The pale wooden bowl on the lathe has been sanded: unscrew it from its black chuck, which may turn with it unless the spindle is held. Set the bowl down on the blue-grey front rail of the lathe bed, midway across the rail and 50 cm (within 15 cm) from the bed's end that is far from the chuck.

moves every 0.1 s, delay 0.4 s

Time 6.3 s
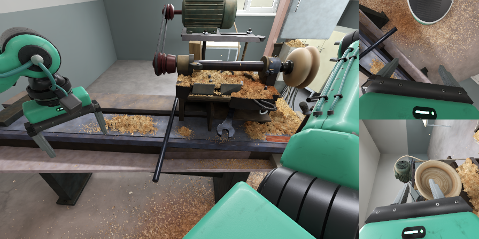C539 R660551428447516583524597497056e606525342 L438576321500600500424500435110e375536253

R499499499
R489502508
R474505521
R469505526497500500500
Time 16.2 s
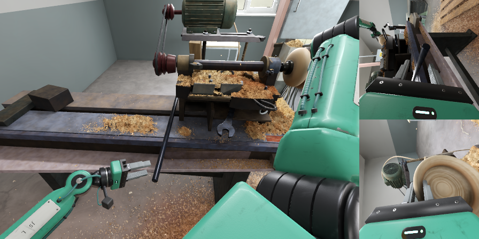C539 R643555447447533578522594475021e596526350 L472633341586525545471596502052e383621233

L518503508
L512502505
L507501502500500500460e505498507
L503499500500500500460
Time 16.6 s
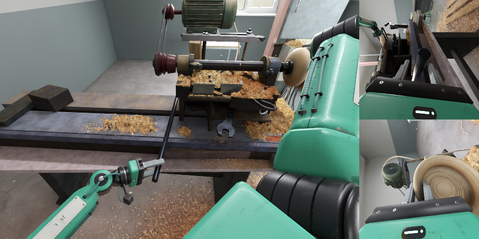C539 R642555447447533578522594475021e596526350 L485638348586521546474597503052e394626240

L500499499500500500460
L499499499500500500477
hold
hold
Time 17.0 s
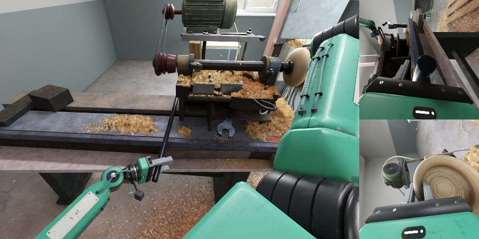C539 R642555447447533578522594475021e596526350 L491640351586521546474597503045e398626244

L499497498500500499500
L499493497499500498500
L498488495498500497500
L498482492496500497500
L497478491496500496500
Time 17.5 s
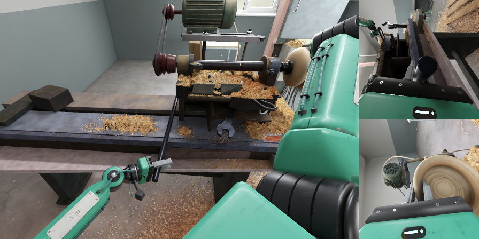C539 R642555447447533578522594475021e596526350 L491640352586522546474597503023e398626245

L497475492495500494500
L496473492495500493500
L496474492495500492500
L497479493496500493500
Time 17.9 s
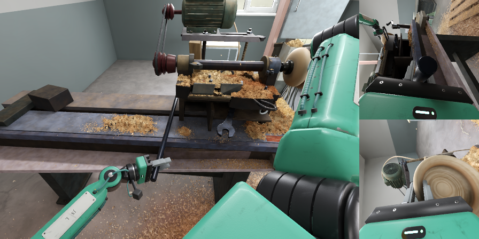C539 R642555447447533578522594475021e596526350 L490635350587519545479598499023e397626243

L499489496
hold
hold
L498489500498500498500
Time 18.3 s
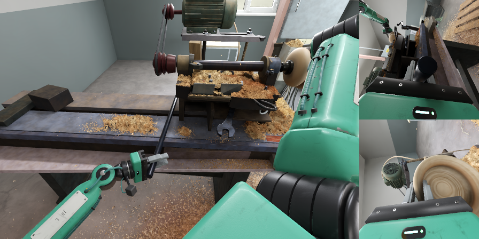C539 R642555447447533578522594475021e596526350 L489625347589512544491599492023e394625242

L497479501496500494500
L496471503494499489500
L496466504492498486500
L495460507491498483500e505501505
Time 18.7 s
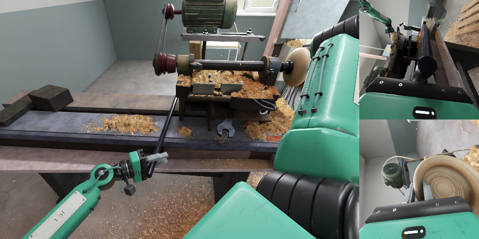C539 R642555447447533578522594475021e596526350 L489624347589511544493599490023e394625241

L494456509490497480500e507502505
L493455511489496478500e509503505
L492455513488495478500e510503506
L491456514488494478500e511503506
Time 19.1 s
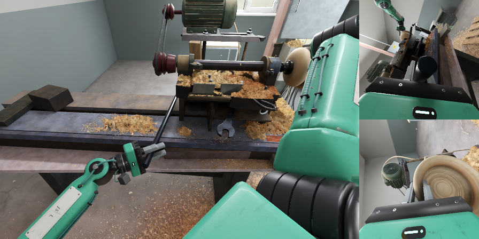C539 R642555447447533578522594475021e596526350 L487611349589498545512597479023e394625242

L491458516488493477500e510501508
L490459517488492478500e508497510
L489460518488492479500e507494513
L489461519488492479500e504489516
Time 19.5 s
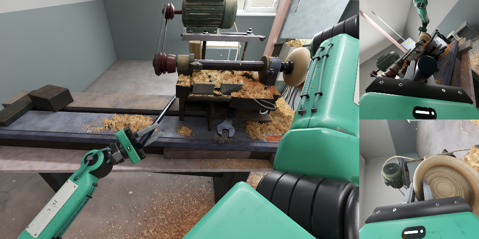C539 R642555447447533578522594475021e596526350 L483592355582478553545582466023e398626244

L490463521488491480500e502484518
L490464522488491481500e500479521
L490465522489491482500e498474523
L489465526486490483500
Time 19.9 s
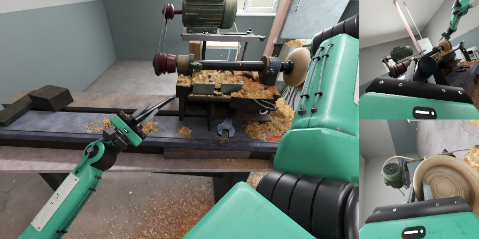C539 R642555447447533578522594475021e596526350 L479575364564463568574555460023e402626248

L491467525487492486500
L491471523489493488500
L491471524489494490500
L494472525490497494500
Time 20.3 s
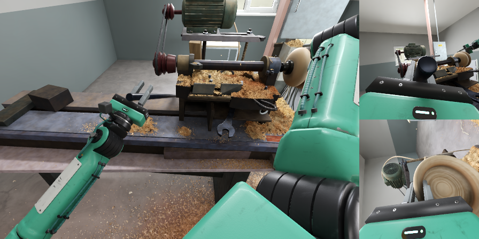C539 R642555447447533578522594475021e596526350 L474560374542461582591524466023e403619256

L495473525491499498500e498452521
L497474525492501500500e497448518
L498475525492503501500
L500477524493503502500
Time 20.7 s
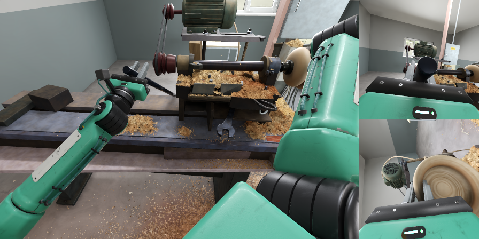C539 R642555447447533578522594475021e596526350 L470548386526470592596503473023e401602266

L502480520494502502500
L502483516494501502500
L500487511496501501500
L499492505498501501500
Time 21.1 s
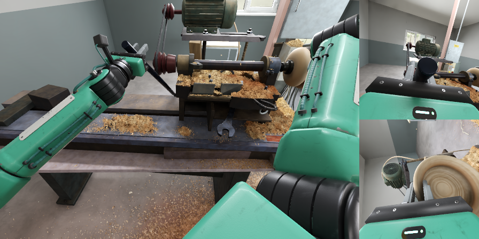C539 R642555447447533578522594475021e596525350 L469539396527479594596500472023e400580274

hold
hold
L500497497499501500500
hold
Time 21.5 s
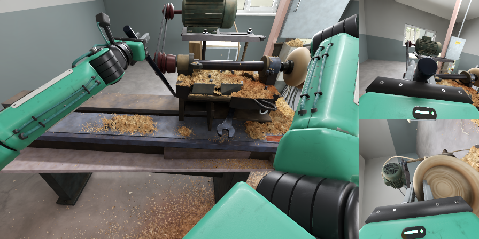C539 R642555447447533578522594475021e595525350 L469532405529487595596500470023e401562277

hold
hold
L500497497499501499500
L501494502497501499500
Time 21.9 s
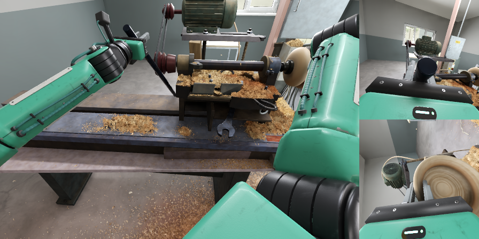C539 R642555447447533578522594475021e596525350 L469532405530488595595501470023e401560277

L502489510495501499500
L502487513495500500500
L501489511496500500500
L500492507497500500500
L500495502
hold
